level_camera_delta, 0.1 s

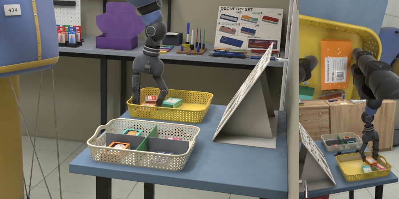R -19 483 1738, -17 98 3, -97 -18 13, 55, tips 0 -64 176, 15 14 190, -15 13 190. Base. Camera 532, 1 26 96, 100 -2 0

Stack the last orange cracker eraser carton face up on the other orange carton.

R499500497507500499500t500500500i500500500m500500500 B500500500
